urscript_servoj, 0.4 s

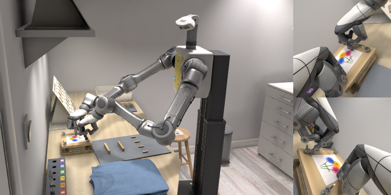R joints 58 11 -65 66 45 -27 20, 737 172 71, 15 33 -93, 60 72 35, 0, tips 22 47 87, 20 43 131, 7 47 80, -11 43 71. L joints 27 38 -31 107 28 -76 35, 659 250 82, 0 0 -100, -99 17 0, 0, tips 22 -47 87, 18 -57 136, 7 -47 80, -11 -44 71. Torso joints 762. Base. Camera 497 1715 772, -10 -95 -30, -99 10 2
servoj([1.0116, 0.2004, -1.1311, 1.1583, 0.7887, -0.4728, 0.3500]) # right
rq_move(255) # right
set_thumb([0.022, 0.047, 0.087]) # right
set_index([0.020, 0.043, 0.131]) # right
set_middle([0.007, 0.047, 0.080]) # right
set_ring([-0.011, 0.043, 0.071]) # right
servoj([0.4773, 0.6695, -0.5449, 1.8762, 0.4853, -1.3178, 0.6172]) # left
rq_move(255) # left
set_thumb([0.022, -0.047, 0.087]) # left
set_index([0.018, -0.057, 0.136]) # left
set_middle([0.007, -0.047, 0.080]) # left
set_ring([-0.011, -0.044, 0.071]) # left
set_torso([0.762])
set_base([0.000, 0.000, 0.0000])

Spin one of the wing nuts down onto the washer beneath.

servoj([1.0041, 0.1859, -1.1483, 1.1168, 0.8054, -0.4584, 0.3308]) # right
set_thumb([0.023, 0.048, 0.087]) # right
set_index([0.020, 0.040, 0.129]) # right
set_middle([0.007, 0.047, 0.081]) # right
set_ring([-0.010, 0.043, 0.071]) # right
servoj([0.3925, 0.7196, -0.5215, 1.9880, 0.4848, -1.3307, 0.6348]) # left
set_thumb([0.023, -0.047, 0.086]) # left
set_index([0.018, -0.054, 0.135]) # left
set_middle([0.006, -0.047, 0.081]) # left
set_torso([0.761])
set_base([0.000, 0.000, -0.0011])
